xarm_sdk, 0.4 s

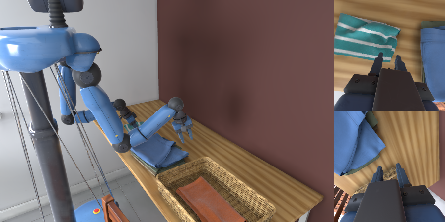R 532 -302 182, 33 0 -95, 92 -23 32, 39. L 418 123 86, 47 5 -88, -3 -100 -7, 36. Base. Camera -108 -1175 805, 47 79 -39, 86 -51 0
right.set_servo_cartesian([532.2, -302.1, 181.9, 161.5, -4.6, 77.2])
right.set_gripper_position(351)
left.set_servo_cartesian([418.0, 123.1, 86.2, -175.3, -27.9, -4.2])
left.set_gripper_position(325)
base.move(0.0, 0.0, 0.0)

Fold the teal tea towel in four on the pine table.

right.set_servo_cartesian([543.0, -247.3, 178.8, 164.7, -0.2, 92.0])
left.set_servo_cartesian([418.3, 123.1, 83.3, -175.3, -27.9, -4.2])
base.move(0.0, -0.1, 0.0)
